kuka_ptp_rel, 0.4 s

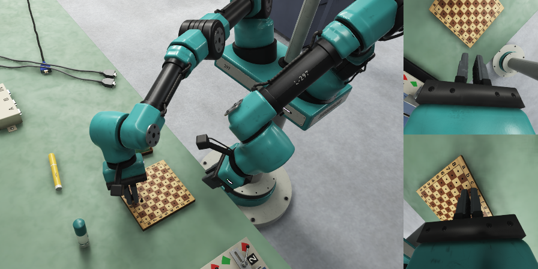R joints -23 84 25 2 67 -41, 819 137 48, 4 39 -92, 89 -43 -15, 5. L joints 3 37 94 14 37 -79, 671 259 133, 24 -46 -86, -89 -45 -1, 14. Camera 1081 552 807, -52 -44 -73, -73 67 12

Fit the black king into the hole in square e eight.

R: PTP_REL {A1 0.14, A2 0.39, A3 0.03, A4 0.02, A5 -0.41, A6 -0.15}
R: GRIP(6.5)
